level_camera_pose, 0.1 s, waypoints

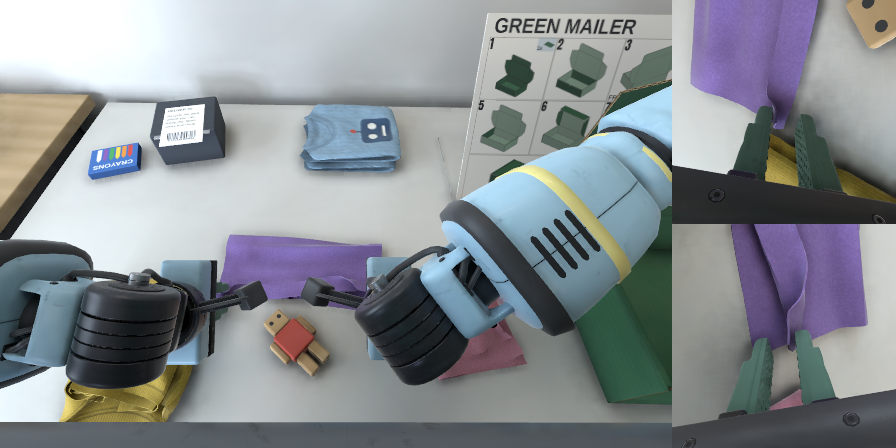R 60 453 194, -1 87 49, 0 -49 87, 20. L -169 451 190, 1 87 50, 0 50 -87, 20. Base. Head 0 54. Camera 1257, 0 81 58, 100 0 0
R515613299499587549500451587020 L458613297501587550500550413020 B500500500 E500500

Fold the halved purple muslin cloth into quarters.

R515613299499588547500453588020 L458613297500587549500549413020
